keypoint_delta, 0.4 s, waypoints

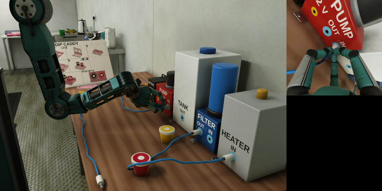R 80 393 937, 80 51 32, 56 -43 -71, 5, tips 0 -12 151, 6 3 150, -11 7 152. Base. Camera 450, 0 35 94, 100 0 0

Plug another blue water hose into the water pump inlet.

R494504498504496497499500504t500506498i495497497m509495495 B501500500
